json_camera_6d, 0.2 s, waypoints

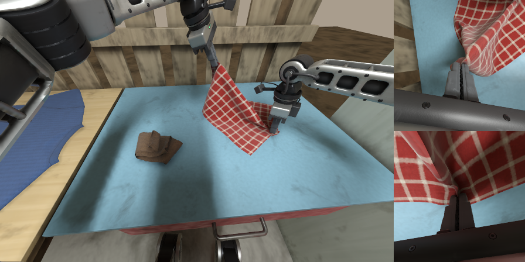R 278 -7 492, 10 74 67, 57 -59 57, 2. L 59 -237 463, 43 46 78, -25 89 -39, 2. Base. Head 3 46. Camera 504, 0 -70 -72
{"right": {"position": [0.278, -0.007, 0.492], "rotation": [-0.816, -0.326, 0.478, 0.570, -0.592, 0.569], "gripper": 0.002}, "left": {"position": [0.059, -0.237, 0.463], "rotation": [0.870, 0.029, -0.492, -0.247, 0.889, -0.386], "gripper": 0.002}, "base": [0.000, 0.000, 0.000], "head": [0.053, 0.801]}

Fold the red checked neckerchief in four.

{"right": {"position": [0.288, -0.011, 0.488], "rotation": [-0.820, -0.321, 0.473, 0.563, -0.596, 0.572], "gripper": 0.006}, "left": {"position": [0.060, -0.237, 0.463], "rotation": [0.870, 0.029, -0.492, -0.248, 0.889, -0.386], "gripper": 0.002}, "base": [0.000, 0.000, 0.000], "head": [0.052, 0.801]}
